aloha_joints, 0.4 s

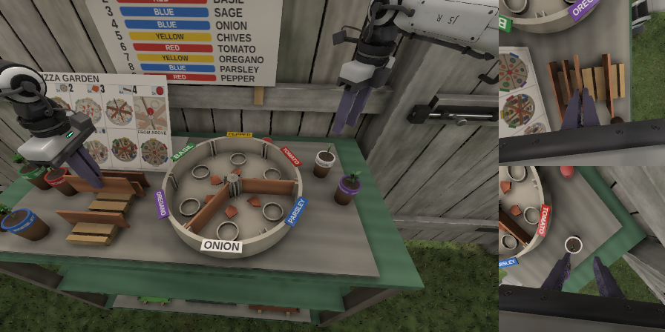R joints 108 34 -110 57 -72 90 -9, 593 -309 200, 0 0 -100, 49 -87 0, 49. L joints 109 52 -118 85 -77 78 -69, 516 349 120, 1 0 -100, -99 15 -1, 5. Torso joints 373. Base. Head -5 46. Camera 150 -7 523, 69 -6 -72, -9 -100 0
[1.898, 0.907, -2.057, 1.485, -1.351, 1.364, -1.212, 0.04, 1.880, 0.589, -1.915, 0.998, -1.265, 1.576, -0.152, 0.38, 0.373, 0.000, 0.000, 0.000, -0.089, 0.804]

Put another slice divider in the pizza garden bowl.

[1.949, 0.753, -2.015, 1.498, -1.284, 1.418, -1.059, 0.00, 1.879, 0.590, -1.915, 0.999, -1.266, 1.575, -0.152, 0.38, 0.373, 0.000, 0.000, 0.000, -0.088, 0.803]
